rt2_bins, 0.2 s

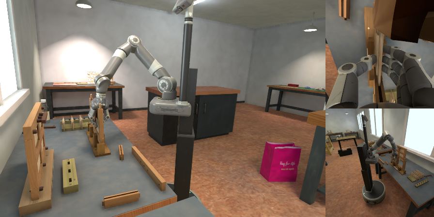R 493 227 171, 11 7 -99, 83 54 13, 9, tips 0 -19 175, 30 13 178, 0 14 178, -30 14 177. Base. Camera -32 1397 567, 8 -97 -22, -99 -9 5

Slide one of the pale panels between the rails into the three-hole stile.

0 128 128 128 128 128 128 237 128 111 135 128 137 131 128 137 131 128 137 131 128 128 128
